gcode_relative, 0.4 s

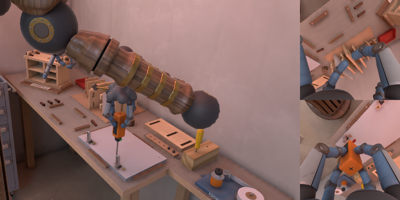R 447 -57 237, 0 0 -100, 100 -1 0, 34, tips 0 -26 177, 27 0 178, -1 28 178, -26 0 178. L 500 532 292, 26 18 -95, -27 96 10, 18, tips 0 19 163, 146 0 158, 0 -19 163, -145 0 159. Base. Camera -194 -890 822, 63 66 -41, 75 -66 10

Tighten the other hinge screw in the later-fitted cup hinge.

T1 G91 G1 X-1.5 Y0.7 Z-6.7 A-0.1 B-0.1 C-0.3 S19.5
